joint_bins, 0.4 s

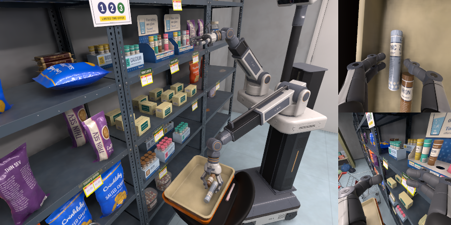R joints -15 135 56 -2 -54 91, 612 -24 1511, 96 23 -15, 24 -97 0, 45, tips 0 -32 130, 12 31 131, -12 31 131. L joints 15 72 174 -19 -60 129, 633 398 804, 15 33 -93, 73 -67 -12, 39, tips 0 29 145, 12 -27 147, -12 -27 147. Torso joints 704. Camera 971 1102 1657, -16 -88 -45, -98 20 -4

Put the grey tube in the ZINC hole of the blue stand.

128 128 128 128 128 128 92 128 128 128 128 128 128 128 128 128 128 123 133 127 133 130 79 128 128 128 128 128 128 128 128 128 128
